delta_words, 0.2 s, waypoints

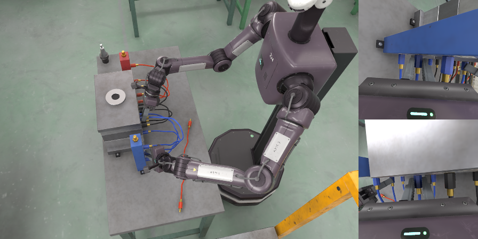R -152 1152 737, -32 82 -47, -19 43 88, 16. L -124 1218 578, -54 64 55, -14 -71 69, 16. Base. Camera 1348, 1 85 53, 100 -1 0

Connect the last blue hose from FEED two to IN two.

R left 9 down 7 near 2 tipaway 0 close 16 L left 8 down 7 near 2 tipaway 1 tipright 1 close 16 B501500500
